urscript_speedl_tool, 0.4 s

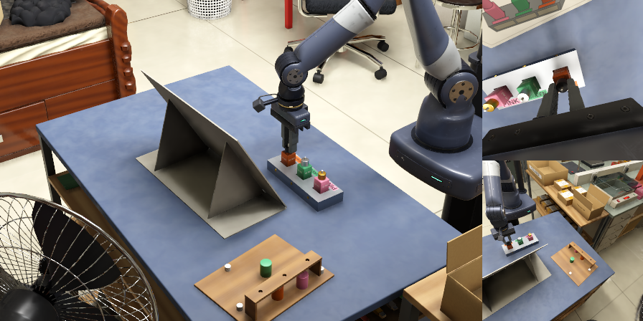R 117 1065 1593, 1 100 0, -53 0 85, 19. Base. Camera 1150, 0 57 82, 100 1 0

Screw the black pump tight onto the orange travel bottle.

speedl(in_tool([0.000, 0.000, 0.001, 0.00, 0.00, 1.95]), a=5)
rq_move(255)
set_base([0.000, 0.000, 0.000])
